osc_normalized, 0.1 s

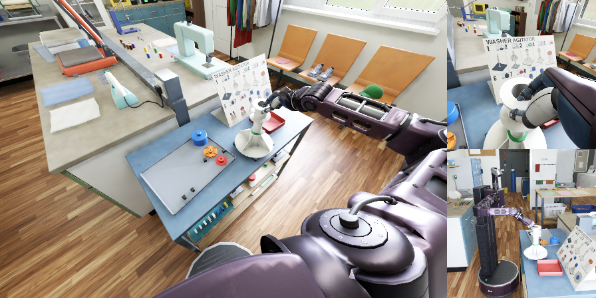R 514 -356 1061, 34 48 -81, 87 -48 8, 5, tips 13 27 104, 13 52 105, 5 38 53, -9 35 47, -18 35 43. Base. Head -22 51. Camera 121 -31 1421, 58 -23 -78, -37 -93 0

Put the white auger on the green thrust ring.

[0.002, -0.001, -0.081, 0.000, 0.000, 0.000, 1.00, 0.000, 0.000, 0.000, 0.000, 0.000, 0.000, 0.000, 0.000, 0.000, 0.000, 0.000, 0.000, 0.000, 0.000, 0.000, 0.000, 0.000, 0.000, 0.000, 0.000]
